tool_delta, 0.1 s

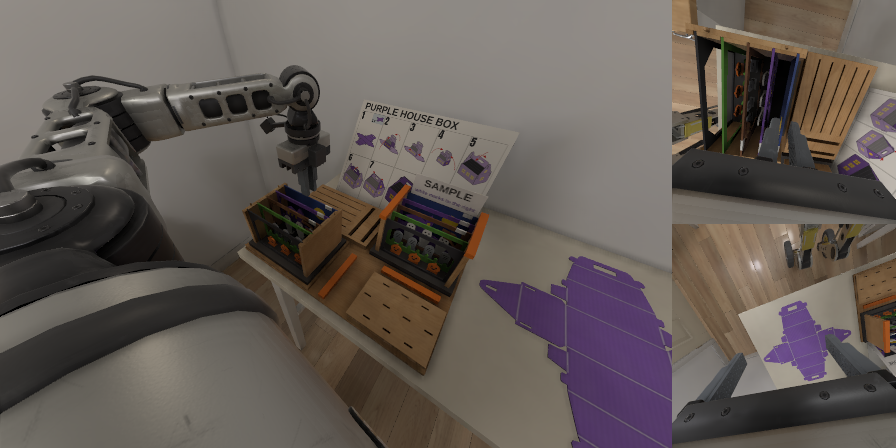R 437 55 -77, 0 100 0, -73 0 68, 110. L -65 317 440, 0 100 0, 62 0 79, 14. Base. Head 43 45. Camera 482, 0 71 71, 100 0 0

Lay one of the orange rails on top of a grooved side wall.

R500500500 L475498496500500524500
